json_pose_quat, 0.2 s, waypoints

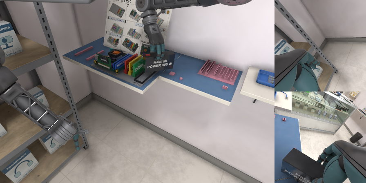R 352 -250 993, 11 -2 -99, -89 -44 -9, 34, tips 15 23 124, 24 72 125, 5 72 125, -10 42 56. L 74 112 632, -1 0 -100, -88 -48 1, 96, tips 15 12 123, 21 -106 124, 4 -106 125, -13 -107 122. Camera -371 -267 1364, 76 11 -64, 15 -99 0
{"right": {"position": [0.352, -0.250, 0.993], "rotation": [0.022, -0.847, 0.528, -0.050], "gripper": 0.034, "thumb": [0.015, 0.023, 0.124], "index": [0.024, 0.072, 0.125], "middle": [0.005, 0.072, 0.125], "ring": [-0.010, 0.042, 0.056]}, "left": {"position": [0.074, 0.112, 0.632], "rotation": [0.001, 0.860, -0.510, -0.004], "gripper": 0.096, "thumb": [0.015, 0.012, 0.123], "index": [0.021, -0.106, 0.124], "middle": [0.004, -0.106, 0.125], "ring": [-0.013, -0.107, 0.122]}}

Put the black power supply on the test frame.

{"right": {"position": [0.339, -0.228, 0.993], "rotation": [0.028, -0.920, 0.388, -0.048], "gripper": 0.019, "thumb": [0.021, 0.070, 0.101], "index": [0.020, 0.044, 0.116], "middle": [0.005, 0.049, 0.115], "ring": [-0.010, 0.043, 0.056]}, "left": {"position": [0.075, 0.111, 0.632]}}
